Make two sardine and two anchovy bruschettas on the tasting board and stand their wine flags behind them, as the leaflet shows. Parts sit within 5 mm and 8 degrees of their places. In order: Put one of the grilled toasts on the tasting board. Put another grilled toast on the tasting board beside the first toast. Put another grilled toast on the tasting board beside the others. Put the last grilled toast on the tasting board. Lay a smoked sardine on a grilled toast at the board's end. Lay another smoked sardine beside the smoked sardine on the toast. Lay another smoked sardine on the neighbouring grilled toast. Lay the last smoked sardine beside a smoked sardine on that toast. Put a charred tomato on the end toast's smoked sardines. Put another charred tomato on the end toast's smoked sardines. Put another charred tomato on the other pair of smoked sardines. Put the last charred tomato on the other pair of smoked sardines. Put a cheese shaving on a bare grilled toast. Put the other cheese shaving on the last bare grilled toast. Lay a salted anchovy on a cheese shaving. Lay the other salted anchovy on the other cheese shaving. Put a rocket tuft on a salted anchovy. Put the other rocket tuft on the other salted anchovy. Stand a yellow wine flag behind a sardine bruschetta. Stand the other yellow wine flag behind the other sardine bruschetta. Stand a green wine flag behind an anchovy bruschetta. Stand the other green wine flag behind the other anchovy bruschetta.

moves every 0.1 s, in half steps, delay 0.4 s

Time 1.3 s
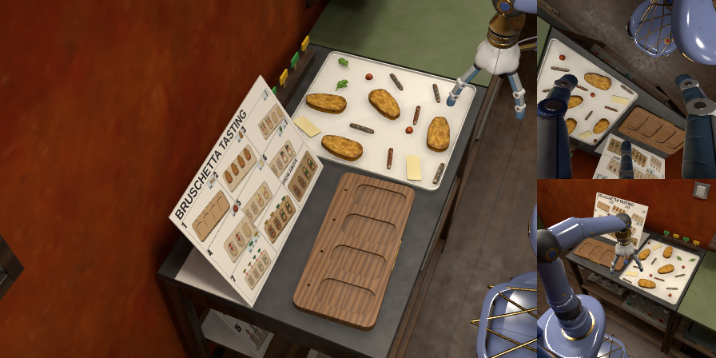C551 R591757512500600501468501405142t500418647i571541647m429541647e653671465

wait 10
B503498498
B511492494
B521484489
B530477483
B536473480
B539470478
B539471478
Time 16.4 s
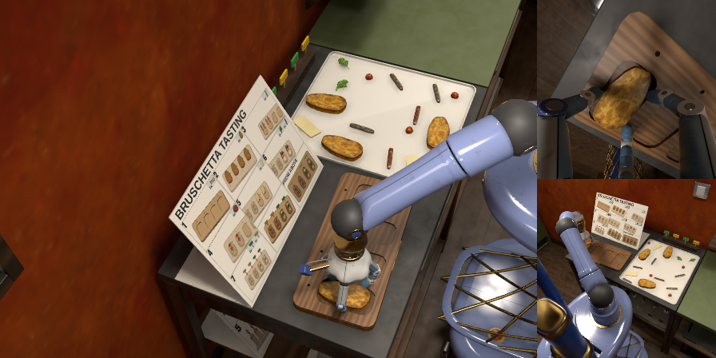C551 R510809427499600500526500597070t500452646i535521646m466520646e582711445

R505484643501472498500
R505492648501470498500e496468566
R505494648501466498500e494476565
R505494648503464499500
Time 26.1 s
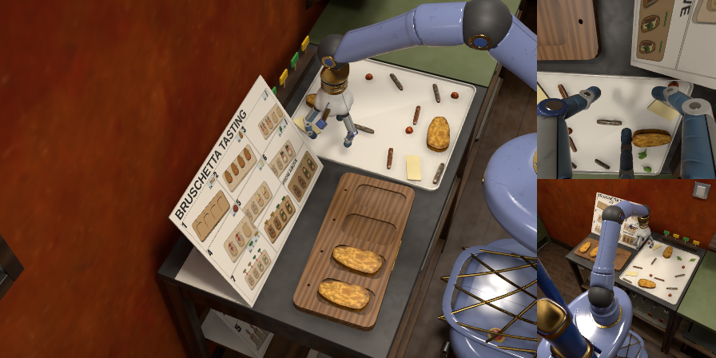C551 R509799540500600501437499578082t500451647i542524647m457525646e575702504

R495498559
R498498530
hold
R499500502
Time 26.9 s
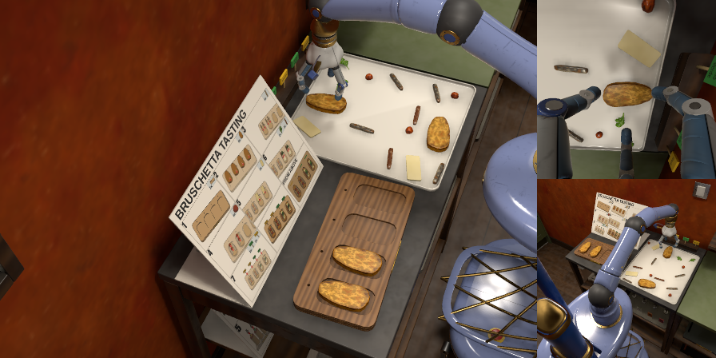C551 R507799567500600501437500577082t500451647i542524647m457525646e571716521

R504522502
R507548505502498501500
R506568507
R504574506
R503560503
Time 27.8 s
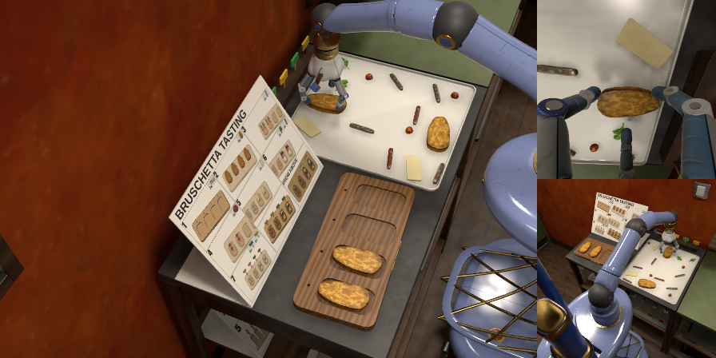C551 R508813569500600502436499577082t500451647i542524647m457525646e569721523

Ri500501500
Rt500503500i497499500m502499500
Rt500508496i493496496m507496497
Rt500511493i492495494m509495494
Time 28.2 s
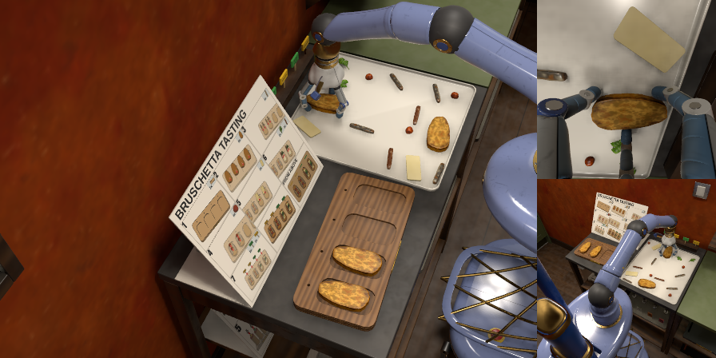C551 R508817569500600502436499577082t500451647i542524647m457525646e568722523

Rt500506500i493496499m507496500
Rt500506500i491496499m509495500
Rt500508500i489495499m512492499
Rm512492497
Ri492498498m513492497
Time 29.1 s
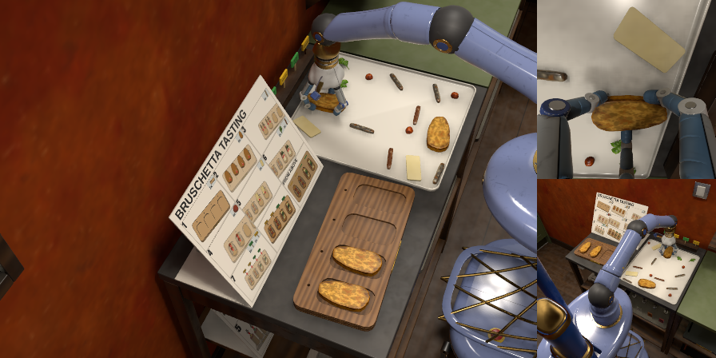C551 R508817569500600502436499577062t500462644i532516643m463522645e568722523

R500488500i492502499m511492497
R500480500
R500474500
R502472501e501488492
R502476501
R501486498
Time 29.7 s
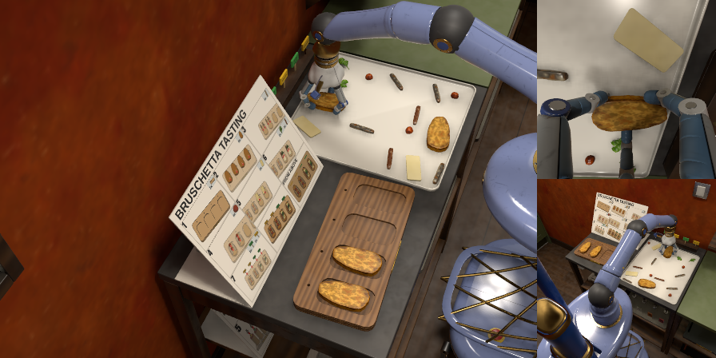C551 R508815569500600502436499577063t500462644i532518643m463522645e569721523

R500494500
hold
hold
R501482492
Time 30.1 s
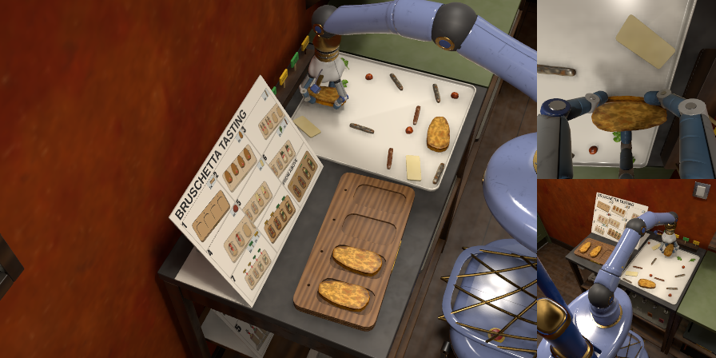C551 R508810569500600502436498577063t500462644i532518643m462521645e569719521

R505466478t500505499i493502499m513491497
R512460446
R515464413500502500500
R520476387
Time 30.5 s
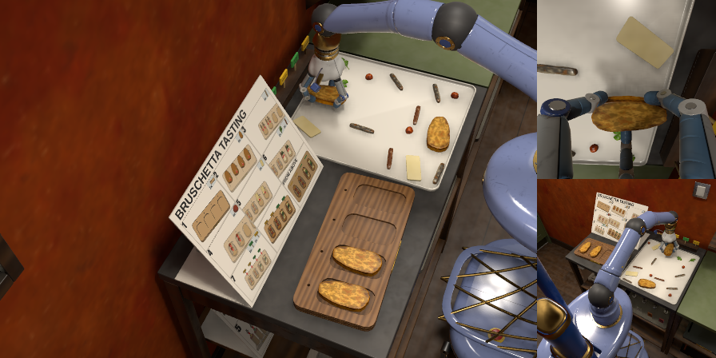C551 R508809568500600502436499577063t500462644i532518643m462521645e570718521

R522488370498502499500
R525496365498502499500
R525500363498502499500
R525500365498502499500
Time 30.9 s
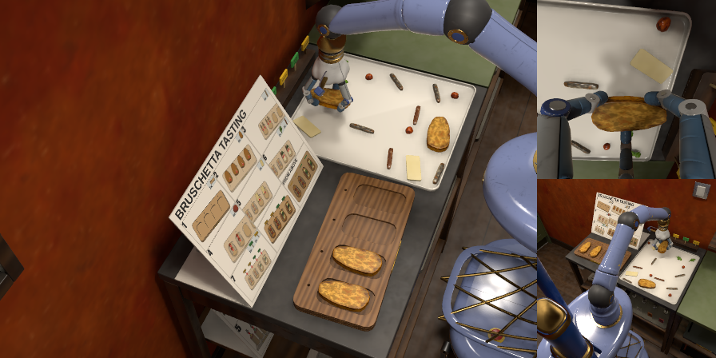C551 R511802552499600502437498577063t500462644i531519643m462521645e574705510

R524500367499502497500
R523500364499502497500
R523500364498504499500
R524500367
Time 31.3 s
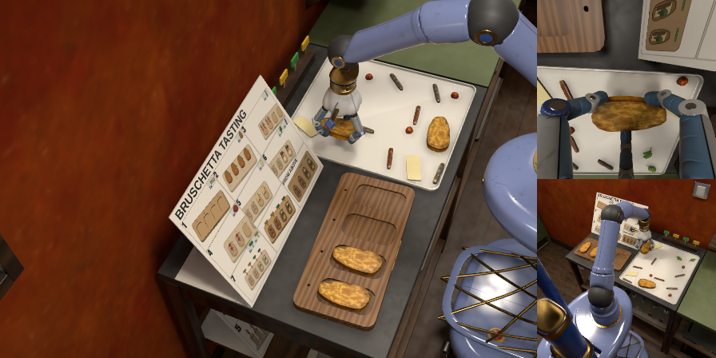C551 R516801520498600502438498579063t500462644i531519643m462521645e580695495

R524500367498502499500
R524504367
R523512375498502499500
R519530399
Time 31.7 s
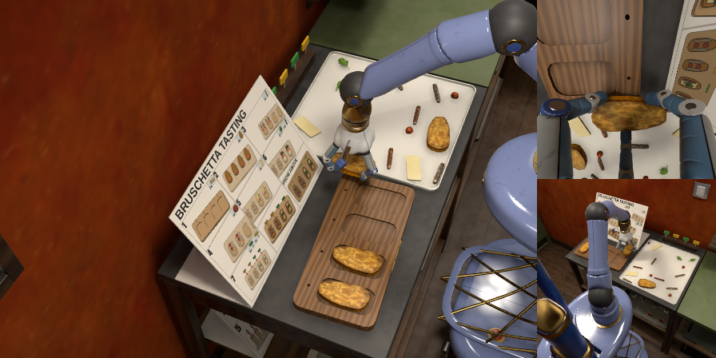C551 R521801491499600501440498580063t500462644i531519643m462521645e585690482

R513542427
R506542461
R501532487t500504499i494501499m514493497
R500518500
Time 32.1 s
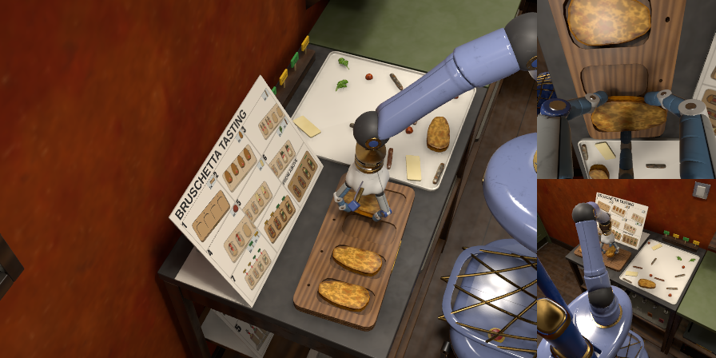C551 R524805469499600501441498581063t500462644i531519643m462521645e588690471

R501506503500500500500
R500500500
hold
R500500500
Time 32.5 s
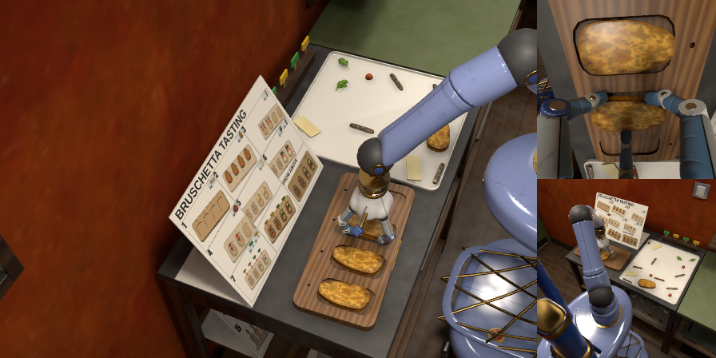C551 R525812464499600501441499581063t500462644i531519644m462522645e585693468

hold
hold
R500500500t500503500i496501500m510494498
R500502500t500501500i498500500m504498500
Rt500500501i500500501m500500501
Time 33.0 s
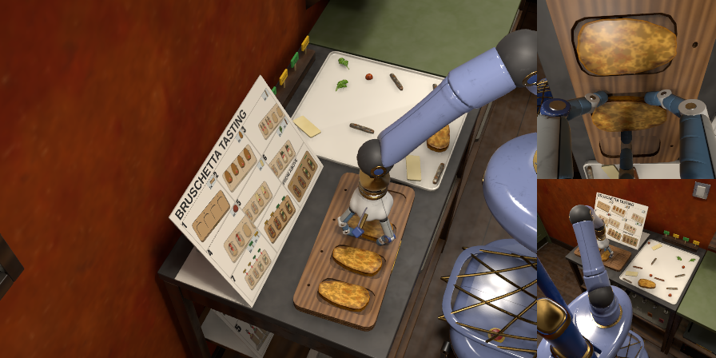C551 R525812464499600501441499580063t500462644i531519644m462522645e585694468

R499500502t500499502i501501502m499501502
R499492502t500498502i501502502m498501501
R501480503t500498502i501502502m498501501
R512462514t500494501i505503501m496502500
R524452532t500493500i506503500m497502500
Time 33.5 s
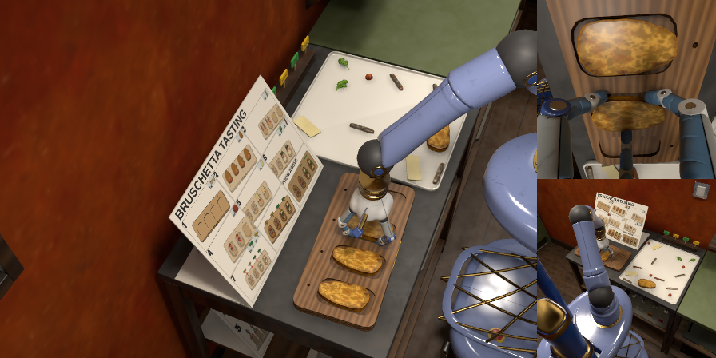C551 R525812464499600501441499580066t500461645i533519645m461522646e585694467

R541456561500504500500t500494500i506503500m498501500
R561470587500508500500t500496500i505502500e550458536
R574482603500510500500i503502500
R578490607501512498500i502501500
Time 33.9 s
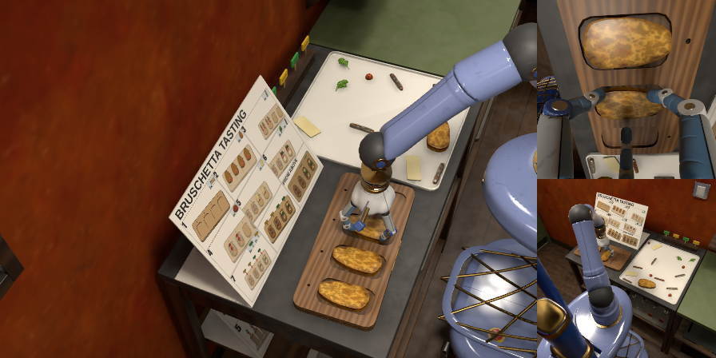C551 R527805467499600501441499581075t500455647i537522647m457524646e590689470

R578494609501514498500
R579496612501514498500
R579496612501512498500
R579496612502512496500
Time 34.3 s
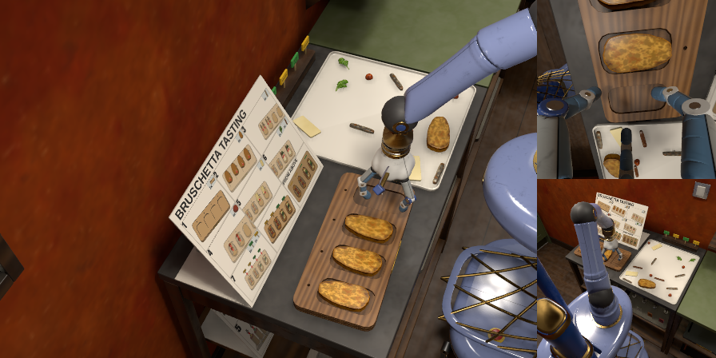C551 R542800487498600500446499584082t500452647i542524647m457525646e601680479

R577494611502514496500
R580496610501514498500
R573496600503510499500
R564496590503508499500
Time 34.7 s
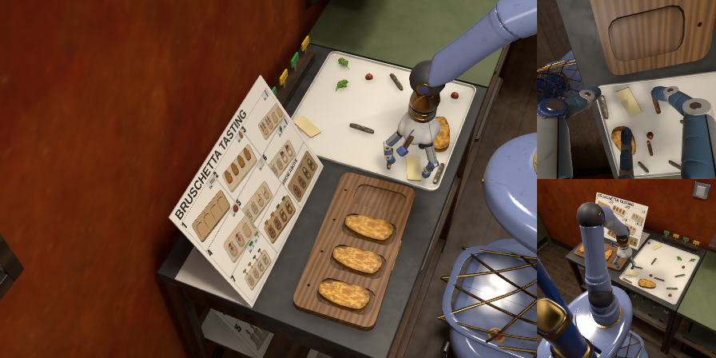C551 R560799513499600500456499590082t500452647i542524647m457524646e609676489

R547498568
R532498548502504496500
R517498527
hold
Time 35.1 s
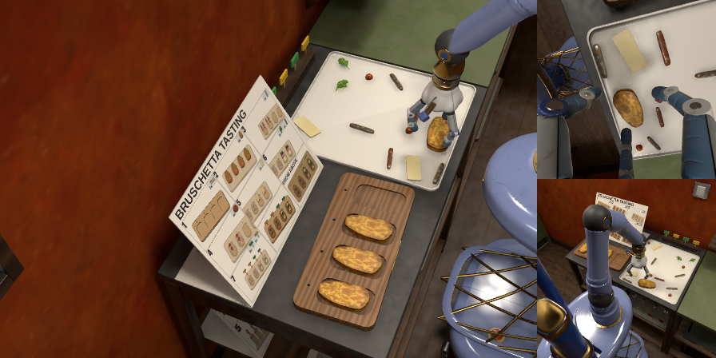C551 R574798531498600500462499592082t500452647i542524647m457524646e616674496

hold
hold
hold
hold
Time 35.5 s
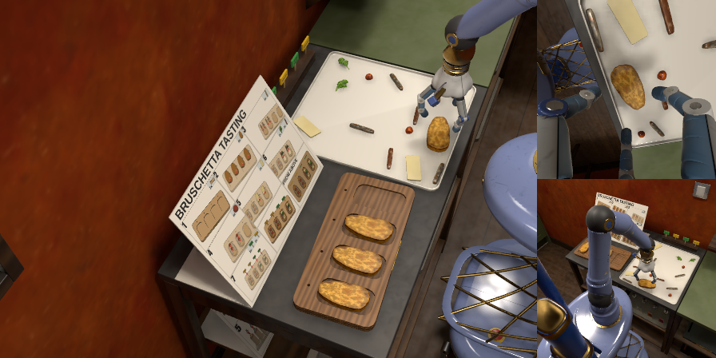C551 R578798537500600501463499593082t500452647i542524647m457524646e616674498

hold
R501524503499502502500
R501548503
R500568504500504500500
R501574503m501500500
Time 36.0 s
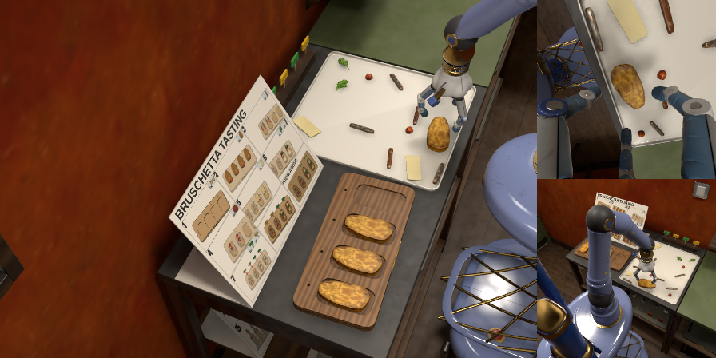C551 R578798537500600501463499593082t500452647i542524647m457524646e616674498

R502560501
R500538500
R494520500
R488518502
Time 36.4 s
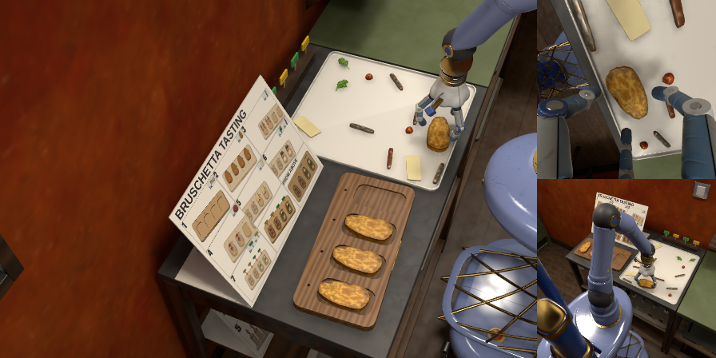C551 R578811538500600501465500594082t500452647i542524647m457525646e604679503

R486516503t500499501
R488516502
hold
hold
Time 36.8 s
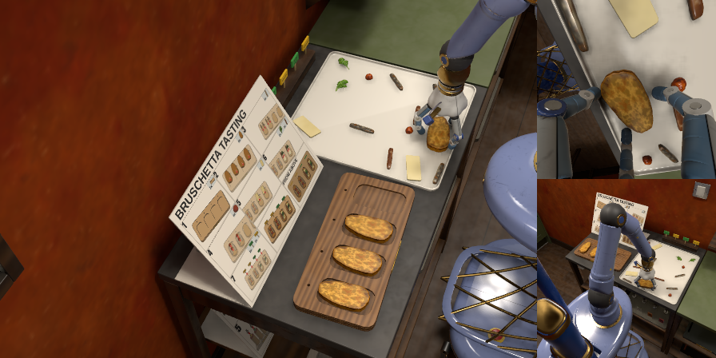C551 R578815538501600498465502594082t500450646i542524647m458525646e600682506

R496494498t500502502
R496472498
R501442498
R504422500t500500499
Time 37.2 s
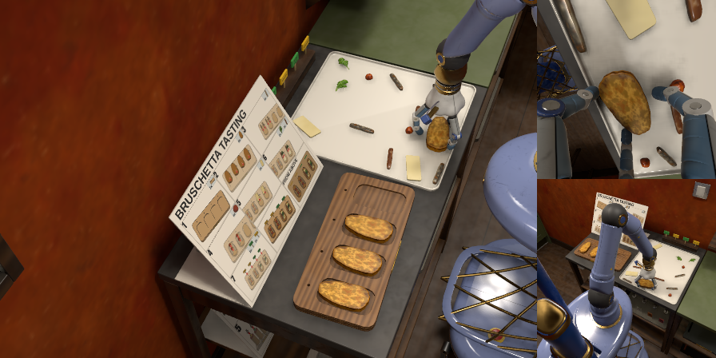C551 R577815538501600497464503593083t500450646i542524647m458525646e599682506

R509430499
R511448500
R508472501
R502490501
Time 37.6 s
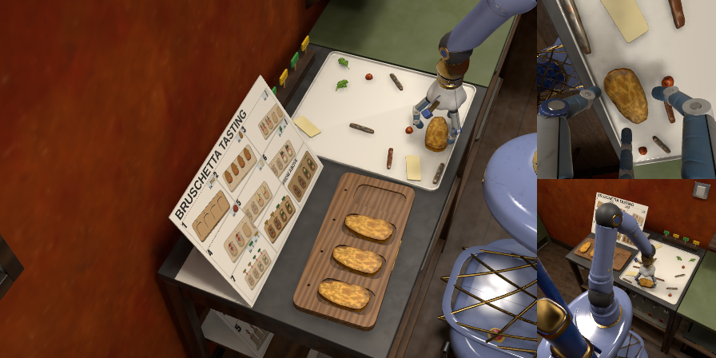C551 R577805538499600500465500594082t500451647i542524647m458525646e608677500

R500498500
hold
hold
hold
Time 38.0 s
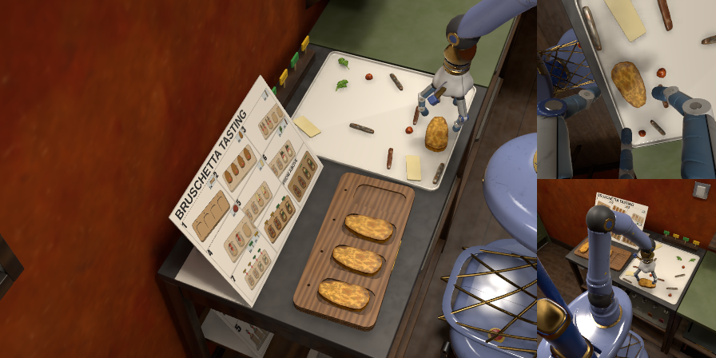C551 R579798538499600501465499594082t500451646i542524647m458525646e616674498

hold
R496522498500502500500
R494548498
R494570500502504501500
R497576501
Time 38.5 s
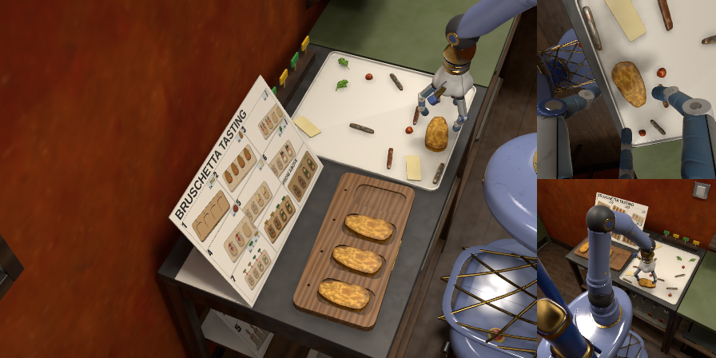C551 R579798538500600501465499594082t500451646i542524647m458525646e616674498

R501560498
R501538498
R498518499
R495516502
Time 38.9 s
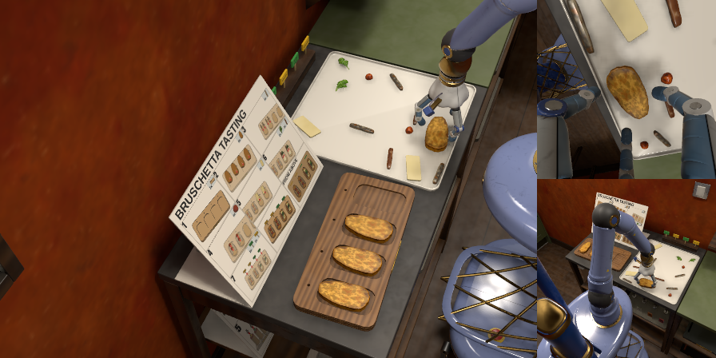C551 R578813538500600501468499595082t500451646i542524647m458525646e604679502

R495514502502500501500
Rt500500502
hold
Rt500500502
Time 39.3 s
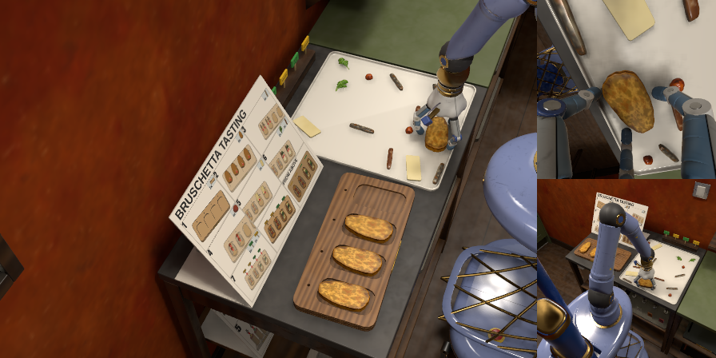C551 R578815537500600499467501594082t500451645i542524647m458525646e600681505

R498510499
R498494499t500500502
R498474499
R500444500
R503426499t500500499
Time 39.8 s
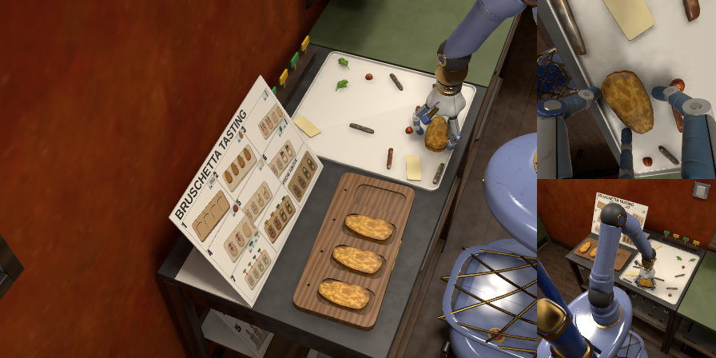C551 R577815538501600498467502594082t500451646i542524647m458525646e600682505

R503432499
R502450501
R502470501
hold
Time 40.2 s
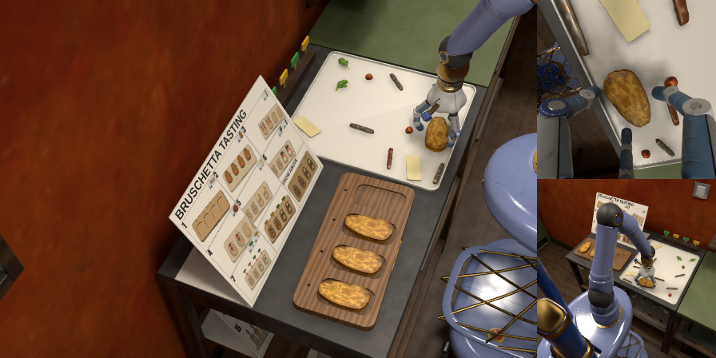C551 R577807537499600501467499595082t500451648i542524647m458525646e609677500

hold
hold
hold
hold
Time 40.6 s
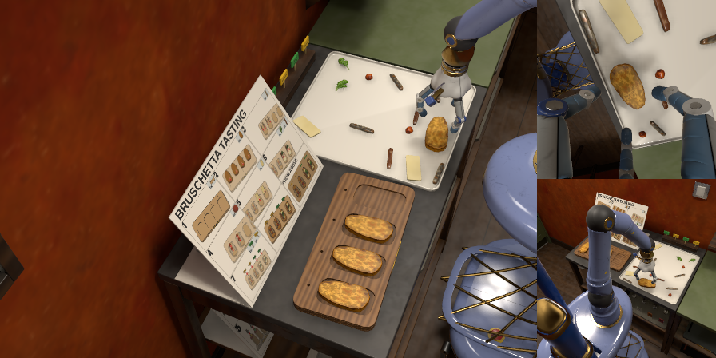C551 R578798537499600501468499595082t500451647i542524647m458525646e615674497

hold
R498522499e475508498
R499546497500498500500
R499568497
R500574500
R500560500
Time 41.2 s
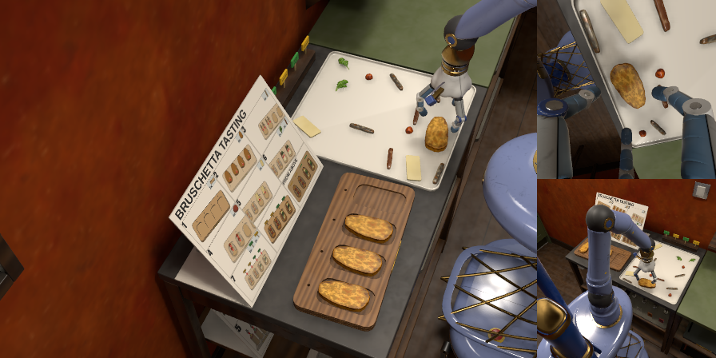C551 R578799537499600501468499595082t500451647i542524647m458525646e613675497

R500536500
R500518500
R496514500502498501500
R496514500
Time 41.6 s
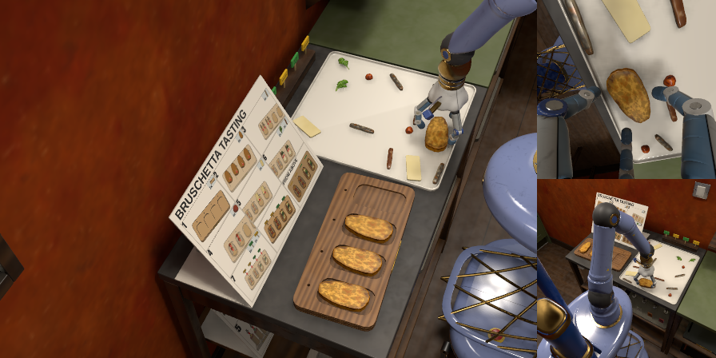C551 R577813537500600501467499594082t500451647i542524647m458525646e601681502

hold
hold
R497494501
R498472499t500500502
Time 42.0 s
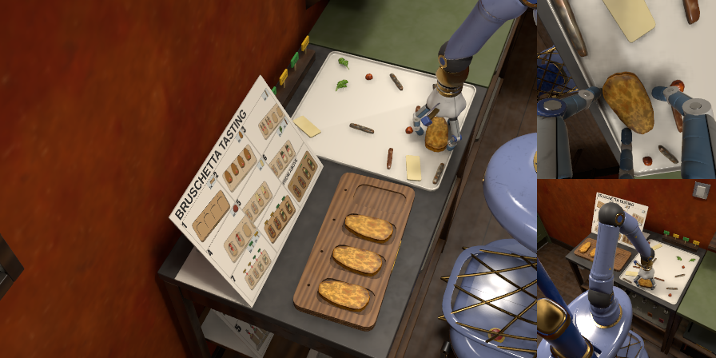C551 R577815537501600499466501594082t500451646i542524647m458525646e599682504

R501442498t500500501
R503424499
R504432502t500500499
R504450502
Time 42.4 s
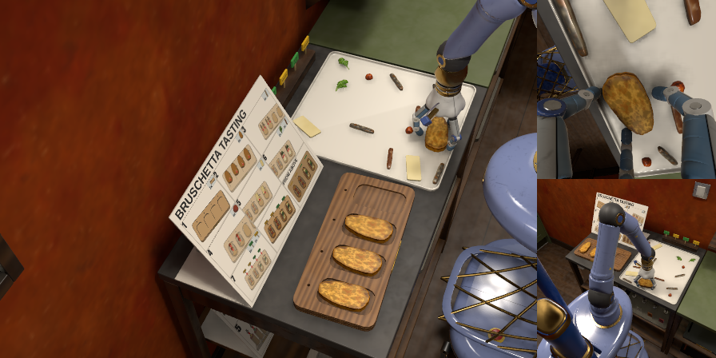C551 R577814537501600500466501594082t500451647i542524647m458525646e601681502

R502472501
R500488500
hold
hold
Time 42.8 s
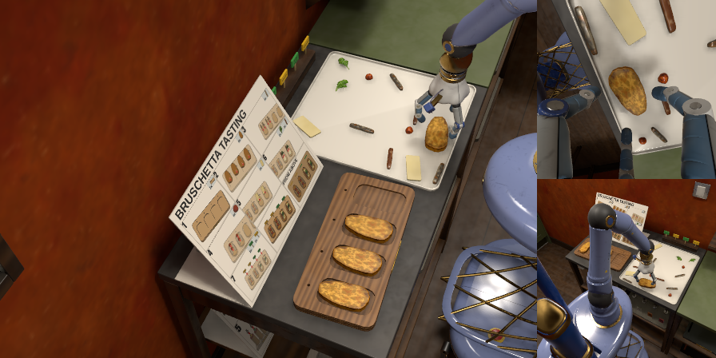C551 R577801537499600501466498594082t500451647i542524647m458525646e614675497

hold
hold
hold
R500522500
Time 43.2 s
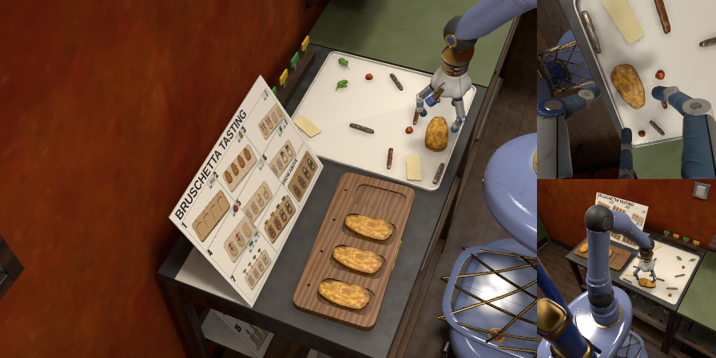C551 R577798537500600502466498594082t500451646i542524647m458525646e615674496

R500548500
R499568502
R502576501
R502560501
R502538501
R498518499
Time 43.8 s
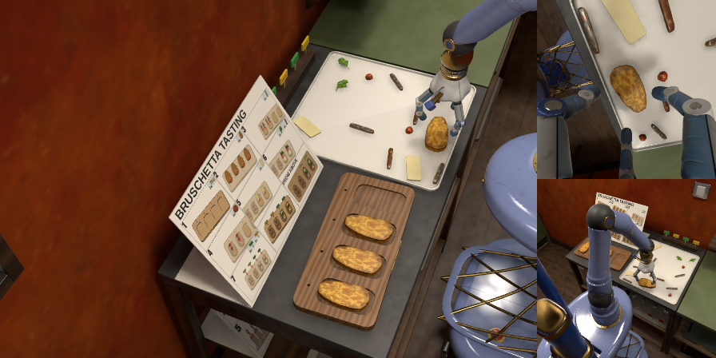C551 R577807537500600501466499594082t500451646i542524647m458525646e606678499

R496514500
Rt500500501
hold
Rt500500502
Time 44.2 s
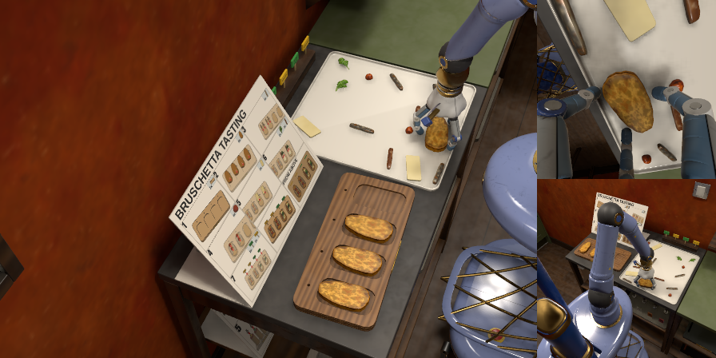C551 R577815537500600501466499594082t500451646i542524647m458525646e599681503

hold
R498508499
R498494499t500500502
R498474499
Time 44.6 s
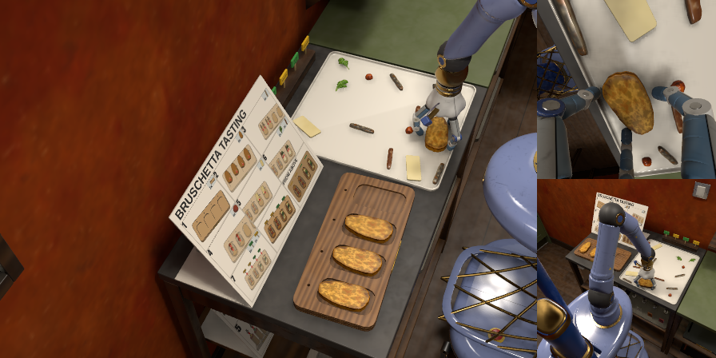C551 R577815537501600499466501594082t500451646i542524647m458525646e599682504

R498444499
R503424499t500500499
R504432500
R504448502
R502472501
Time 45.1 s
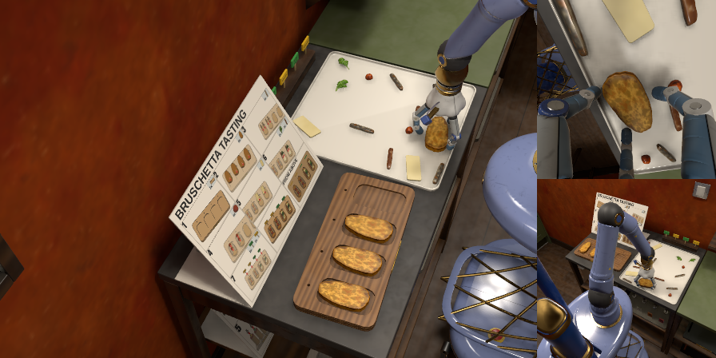C551 R577809537500600501466499594082t500451648i542524647m458525646e604679500

R500490500
hold
hold
R500498500
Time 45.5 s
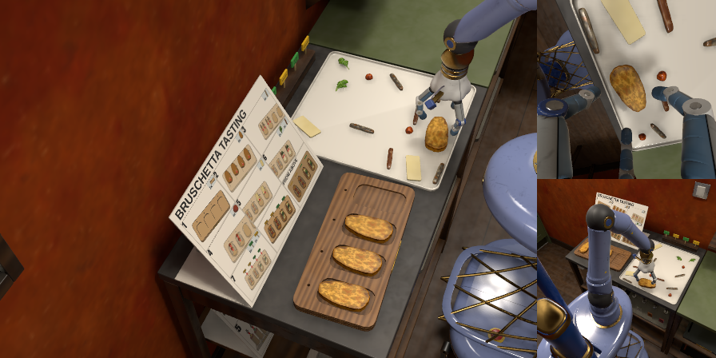C551 R578798537499600502466498594082t500451647i542524647m458525646e615674496

hold
hold
hold
R500524500500498500500
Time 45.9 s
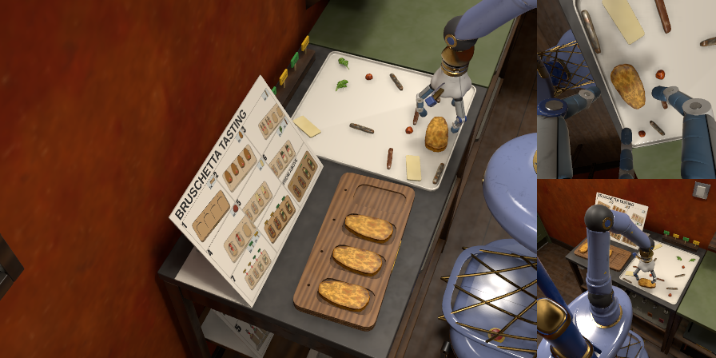C551 R578798537500600502466498594082t500451647i542524647m458525646e615674496

R498548499
R498568499500496500500
R500574500
R503560499
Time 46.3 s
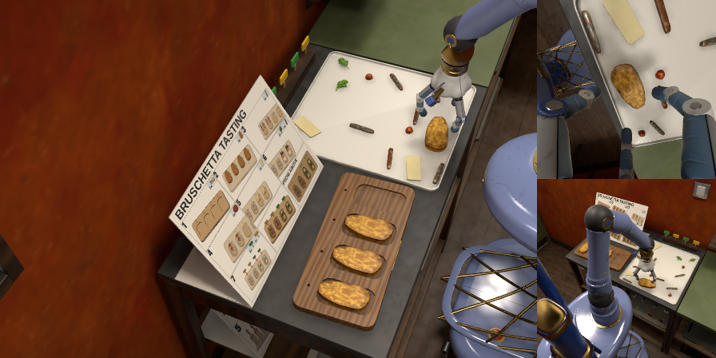C551 R578800537500600501465498594082t500451647i542524647m458525646e613675497

R503538499
R498520499
R495514502
R495514502
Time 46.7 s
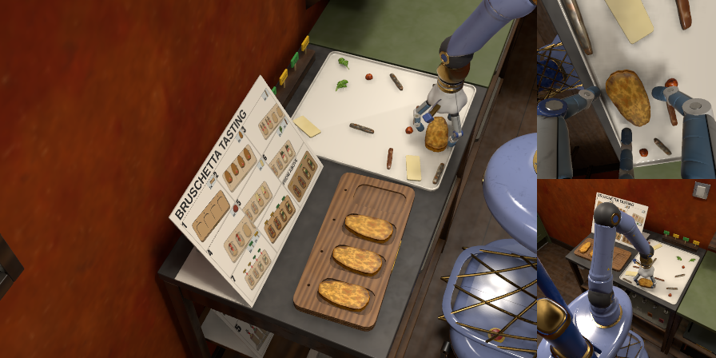C551 R577815537500600501464499593082t500451647i542524647m458525646e601681502

hold
hold
R498494499
R498472499t500501502
